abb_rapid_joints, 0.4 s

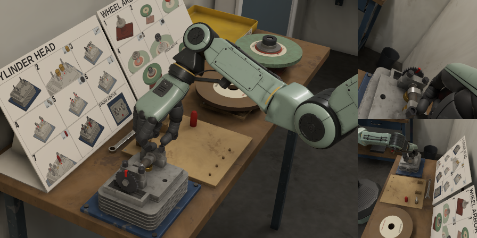R joints -1 30 72 41 -98 -80, 645 145 113, 0 7 -100, 3 100 7, 5, tips 22 39 129, 24 74 130, 8 52 90, -13 48 80. Torso joints 774. Camera -163 904 918, 59 -60 -55, -69 -72 5
MoveAbsJ [-0.6,30.4,72.2,41.5,-98.0,-79.7], vmax, fine, tool0;
g_MoveTo 4.7;
Set_thumb [22.2,39.5,128.8];
Set_index [23.8,74.3,130.4];
Set_middle [8.1,52.1,89.8];
Set_ring [-13.3,48.2,79.8];
Set_torso [773.9];

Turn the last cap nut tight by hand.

MoveAbsJ [-2.3,27.1,78.0,41.4,-98.6,-76.8], vmax, fine, tool0;
g_MoveTo 3.8;
Set_thumb [22.0,39.8,128.3];
Set_index [23.8,73.3,130.4];
Set_middle [8.1,52.2,89.9];
Set_ring [-13.3,48.1,79.9];
